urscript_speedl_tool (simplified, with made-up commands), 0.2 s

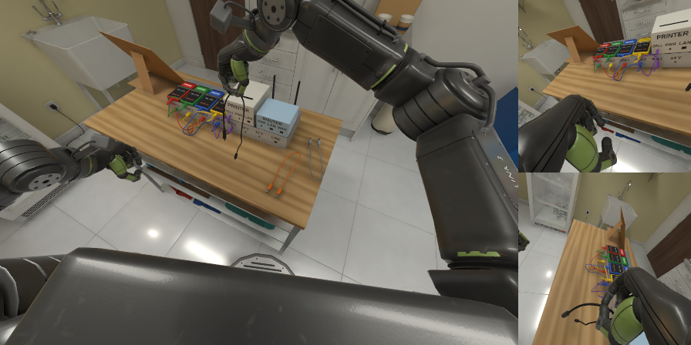R -71 265 412, -14 98 -12, -66 0 75, 0, tips 18 38 106, 19 51 108, 7 45 63, -10 43 56, -22 42 51. L -333 407 274, 24 97 7, 32 -1 -95, 9, tips 18 -30 106, 18 -64 108, 6 -43 74, -10 -40 67, -21 -39 59. Base. Head 7 57. Camera 602, 0 84 55, 100 0 0

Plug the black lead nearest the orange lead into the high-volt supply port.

right: speedl(in_tool([0.041, -0.074, -0.151, 0.14, 0.00, -0.69]), a=5)
right: rq_move(254)
right: set_thumb([0.000, 0.000, 0.000])
right: set_index([0.000, 0.000, 0.000])
right: set_middle([0.000, 0.000, 0.000])
right: set_ring([0.000, 0.000, 0.000])
right: set_little([0.000, 0.000, 0.000])
left: speedl(in_tool([0.000, 0.000, 0.000, 0.00, 0.00, 0.00]), a=5)
left: rq_move(231)
left: set_thumb([0.000, 0.000, 0.000])
left: set_index([0.000, 0.000, 0.000])
left: set_middle([0.000, 0.000, 0.000])
left: set_ring([0.000, 0.000, 0.000])
left: set_little([0.000, 0.000, 0.000])
set_base([0.000, 0.000, 0.00])
set_head([0.00, 0.00])
